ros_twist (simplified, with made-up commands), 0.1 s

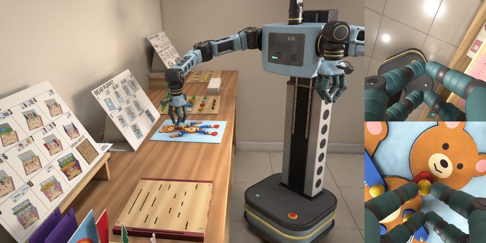R 583 -232 822, -3 0 -100, 2 -100 0, 11, tips 19 -14 131, 19 13 131, -19 6 130, -19 -7 130. L 340 354 1004, 0 0 -100, 91 -41 0, 0, tips 19 6 130, 19 -7 131, -19 -8 131, -19 5 131. Base. Camera 1318 884 1343, -52 -77 -37, -81 58 -7

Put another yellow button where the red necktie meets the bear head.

right_twist: {linear: {x: 0.000, y: 0.002, z: -0.025}, angular: {x: 0.00, y: 0.00, z: 0.00}}
right_gripper: {position: 0.000}
right_thumb: {thumb_x: 0.000, thumb_y: 0.000, thumb_z: 0.000}
right_index: {index_x: 0.000, index_y: 0.000, index_z: 0.000}
right_middle: {middle_x: 0.000, middle_y: 0.000, middle_z: 0.000}
right_ring: {ring_x: 0.000, ring_y: 0.000, ring_z: 0.000}
left_twist: {linear: {x: 0.000, y: 0.000, z: 0.000}, angular: {x: 0.00, y: 0.00, z: 0.00}}
left_gripper: {position: 0.000}
left_thumb: {thumb_x: 0.000, thumb_y: 0.000, thumb_z: 0.000}
left_index: {index_x: 0.000, index_y: 0.000, index_z: 0.000}
left_middle: {middle_x: 0.000, middle_y: 0.000, middle_z: 0.000}
left_ring: {ring_x: 0.000, ring_y: 0.000, ring_z: 0.000}
cmd_vel: {linear: {x: 0.000, y: 0.000}, angular: {z: 0.00}}
